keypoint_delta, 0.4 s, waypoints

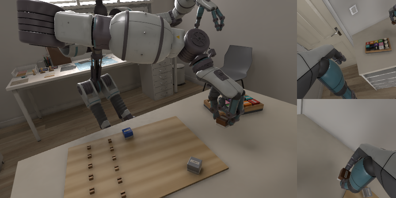R 215 321 462, 1 100 -3, 56 -3 -83, 16, tips 21 32 153, 23 82 154, 9 55 81. L 333 101 1062, 0 100 0, -70 0 71, 119, tips 22 14 152, 30 -130 154, 6 -130 154. Camera 425, -4 44 89, 100 10 0

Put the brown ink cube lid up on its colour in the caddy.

R576500605505500483501501522t501506499i501495499m500500500 L499500501
